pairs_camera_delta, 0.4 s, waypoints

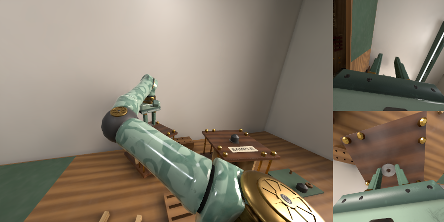R -89 70 594, -1 95 32, -75 20 -63, 36. L -570 321 -226, -35 -29 89, 0 -95 -31, 34. Base. Head -60 18. Camera 1244, 0 -95 -30

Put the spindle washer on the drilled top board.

R: position x=-3 y=+4 z=+1 rotation rx=-0.1 ry=+0.0 rz=-0.3 grip=-36 | L: position x=+0 y=+0 z=+0 | base forward=+0 left=+0 turn_left=+0.0 | head pan=+0.2 tilt=+0.0
